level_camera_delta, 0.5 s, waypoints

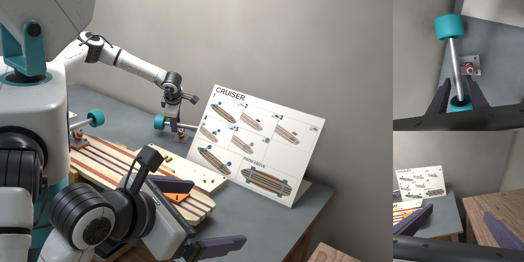R 59 415 530, 65 43 63, 62 19 -76, 128. L -26 690 1433, 8 87 49, -13 50 -86, 39. Base. Camera 748, 4 44 90, 100 -8 0

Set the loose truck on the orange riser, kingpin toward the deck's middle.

R500500500 L499501501500500500465 B500500500
